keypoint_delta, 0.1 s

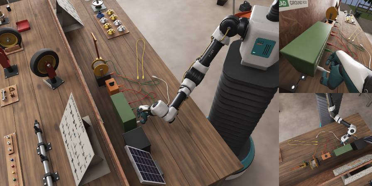R -63 1251 807, -33 92 -22, -38 8 92, 11, tips 17 29 107, 18 65 107, 6 43 74, -10 40 66, -21 39 59. Base. Camera 1313, -4 78 63, 100 5 0

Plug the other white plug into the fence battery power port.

R503498501502499495498500504t500500499i500500500m500500500r500500500l500500500 B500500500
